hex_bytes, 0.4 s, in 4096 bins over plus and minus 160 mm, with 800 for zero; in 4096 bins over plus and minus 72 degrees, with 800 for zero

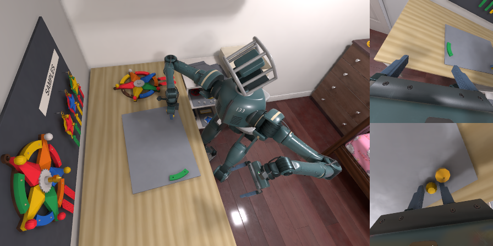R -33 1052 836, 2 100 0, 10 0 99, 38. L 283 864 314, -76 64 -10, -23 -13 96, 110. Base. Camera 1077, 4 81 59, 100 -5 0

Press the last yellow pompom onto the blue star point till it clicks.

80380680D800800800FFF800800800800800800000800800800
